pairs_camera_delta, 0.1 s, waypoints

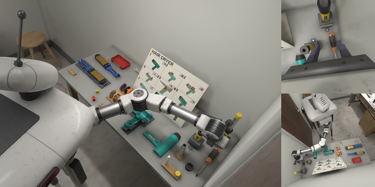R 363 238 1004, 30 43 85, 71 49 -50, 58. Base. Camera 1021, 7 -66 -75

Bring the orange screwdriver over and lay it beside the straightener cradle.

position x=+14 y=+24 z=+31 rotation rx=+0.1 ry=+0.5 rz=-0.2 | base forward=+0 left=-1 turn_left=+0.0
